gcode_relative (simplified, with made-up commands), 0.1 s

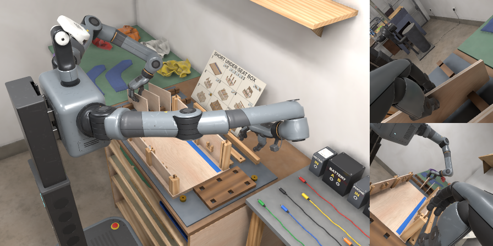R 545 -447 301, -5 31 -95, -17 93 31, 46, tips 17 16 123, 26 78 125, 6 78 125, -13 40 66. L 430 289 116, -1 0 -100, 99 -14 -1, 0, tips 17 -37 123, 24 -54 125, 6 -53 123, -13 -50 121. Base. Camera -204 -1165 1196, 42 66 -62, 84 -54 1

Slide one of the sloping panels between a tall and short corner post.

T1 G91 G1 X0.0 Y0.0 Z0.0 A0.0 B0.0 C0.0 S45.7
T2 G91 G1 X-0.2 Y-1.6 Z10.9 A-0.2 B-0.3 C0.3 S0.1
